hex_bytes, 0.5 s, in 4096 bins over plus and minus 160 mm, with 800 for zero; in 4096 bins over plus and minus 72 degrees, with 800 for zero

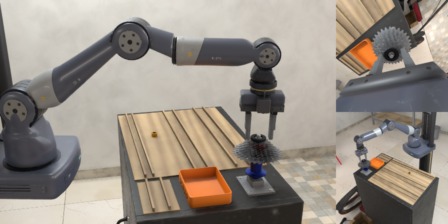R 241 462 1020, 0 100 0, 100 0 -8, 50. Base. Camera 624, -1 36 93, 100 1 0

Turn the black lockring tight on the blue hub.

8028008087FC7FE1968C3800800800
